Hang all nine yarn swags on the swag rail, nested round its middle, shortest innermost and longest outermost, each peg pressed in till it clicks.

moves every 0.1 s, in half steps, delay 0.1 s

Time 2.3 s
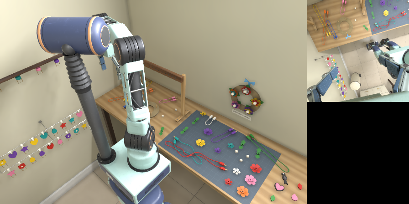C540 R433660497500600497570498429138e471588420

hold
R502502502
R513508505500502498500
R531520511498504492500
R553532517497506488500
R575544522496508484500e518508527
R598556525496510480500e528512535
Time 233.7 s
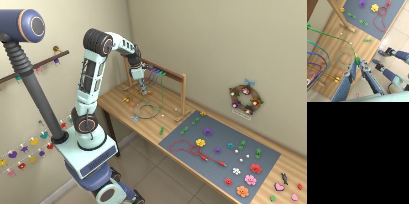C540 R467706527514599502514500401014e437594452

R483424549500454500500
R486442538500464502500
R493470522500480502500
R497492507500494500500
hold
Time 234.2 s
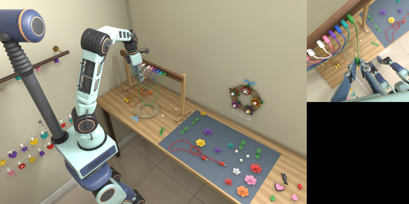C540 R464694535513599505539500408014e435593452

hold
hold
hold
R502502500
hold
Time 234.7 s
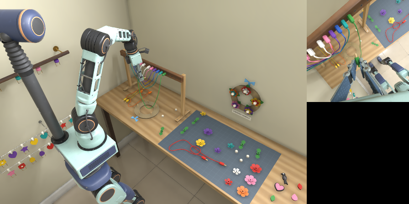C540 R464694535513599505539500408014e435593452

hold
hold
hold
hold
hold
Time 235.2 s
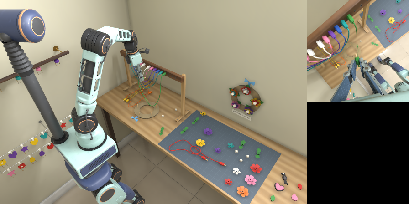C540 R465694535513599505539500408014e435593452

hold
B500504500
B499510500
B499516500
B499521500
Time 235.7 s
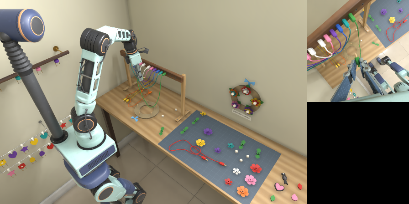C540 R462694538513599505539500408014e433593454

B499526500
B498530500
B498533501
B498534501
B498536500
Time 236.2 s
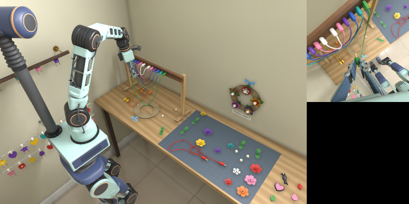C540 R450694549513599505540500408014e421593465

B498536500
B498535500
B498534500
B498531500
B498527500
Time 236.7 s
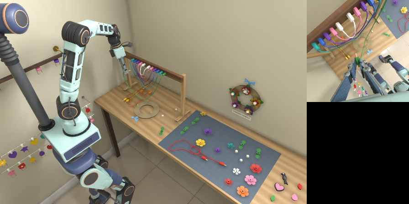C540 R436694562513599505540500408014e407593478

B499523500
B499518500
B499512501
B499507500
hold
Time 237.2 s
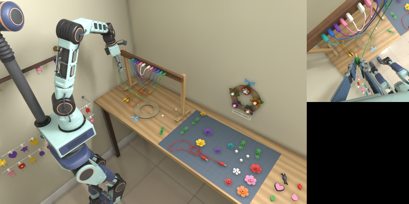C540 R429694567513599505540500408014e400593484

hold
hold
hold
hold
R501498531500484500500
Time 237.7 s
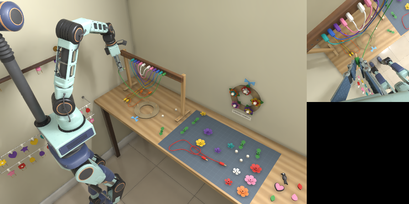C540 R429694567513599505539500408014e400593484

R502496563500466500500
R504498596500454500500
R505500610502450500500
R516504595502462500500
R528508567502480500500
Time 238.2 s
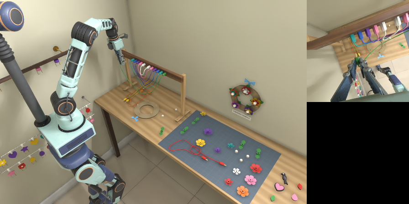C540 R431694590510599509570500429014e413604499

R531508544
R525508529
R514504515
hold
hold
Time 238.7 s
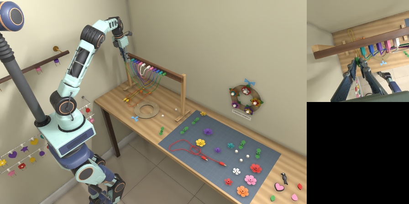C540 R436695598509599510572500431014e416610505

hold
hold
hold
hold
R498500500
